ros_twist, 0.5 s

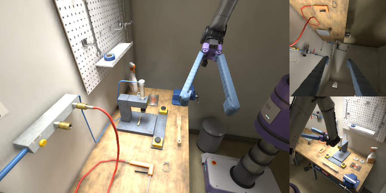R 577 358 461, 10 97 -23, -99 10 -4, 112. Camera 685 735 761, 19 -76 -61, -97 -22 -3

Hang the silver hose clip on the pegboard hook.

twist: {linear: {x: 0.072, y: -0.012, z: -0.256}, angular: {x: -0.20, y: 0.08, z: -0.04}}
gripper: {position: 0.068}
